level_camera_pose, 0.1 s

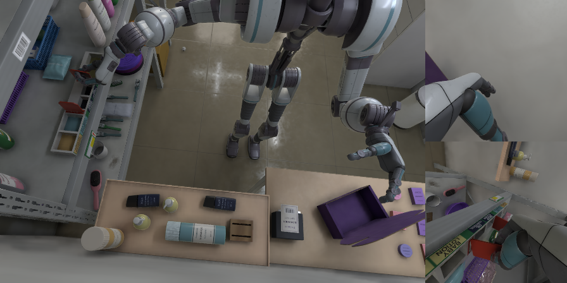R -466 831 602, -95 28 10, -4 21 -98, 0, tips 22 49 153, 30 67 154, 7 67 154. L 494 669 165, -81 -15 -57, -58 -4 82, 119, tips 21 13 152, 30 -130 154, 6 -130 154. Base. Camera 1045, 5 93 36, 100 -6 0
R383708401405528510496521402000t500500500i500500500m500500500 L623667291419485443442496582119t500500500i500500500m500500500 B500500500

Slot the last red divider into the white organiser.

R383708400404528509496519402000t502524490i499484493m500489494
